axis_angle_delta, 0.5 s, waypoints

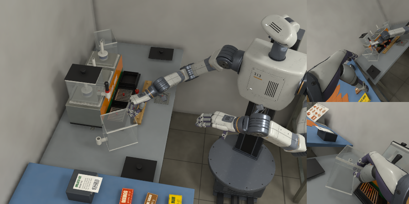R 486 -550 174, 48 -13 -87, 66 -59 46, 0, tips 15 37 124, 24 52 125, 6 52 125, -11 43 56, -22 42 51. L 573 -88 458, 0 -36 -93, 0 93 -36, 96, tips 15 12 123, 21 -106 124, 4 -106 125, -13 -107 122, -28 -104 102. Base. Camera 1433 153 1527, -59 -35 -73, -52 85 1

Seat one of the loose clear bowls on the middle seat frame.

right position: -7.6 5.9 0.1; rotation: 0.05 0.01 1.00 13.7; thumb: 0.2 2.1 -0.9; index: -0.3 -0.9 -0.4; middle: 0.0 -0.5 -0.3; ring: 0.0 0.0 0.0; little: 0.1 -0.1 0.1
left position: 0.0 0.0 0.0; rotation: 0.50 -0.84 0.21 0.1
base: 0.0 0.0 0.0
